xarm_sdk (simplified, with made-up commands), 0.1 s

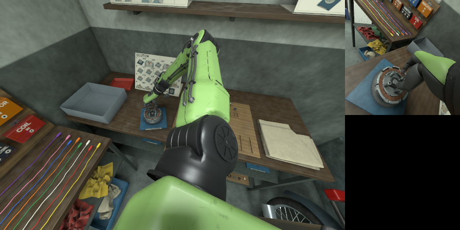R 418 -478 118, 0 0 -100, 84 54 0, 17, tips 15 24 124, 15 69 125, 7 43 75, -10 40 66. Base. Head -66 52. Camera 80 -69 703, 25 -56 -79, -91 -41 0
arm.set_servo_cartesian([417.8, -477.7, 117.7, -179.8, -0.1, 122.9])
arm.set_gripper_position(148)
arm.move_thumb(15.0, 24.4, 124.3)
arm.move_index(15.4, 69.0, 125.3)
arm.move_middle(6.7, 43.3, 74.6)
arm.move_ring(-9.9, 40.3, 66.1)
base.move(0.0, 0.0, 0.0)
head.move(-66.0, 52.1)

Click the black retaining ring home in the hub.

arm.set_servo_cartesian([418.1, -478.9, 103.1, -179.8, -0.1, 122.9])
arm.move_thumb(15.0, 24.3, 124.3)
arm.move_index(15.3, 69.2, 125.3)
arm.move_middle(6.6, 43.3, 74.7)
arm.move_ring(-9.9, 40.3, 66.0)
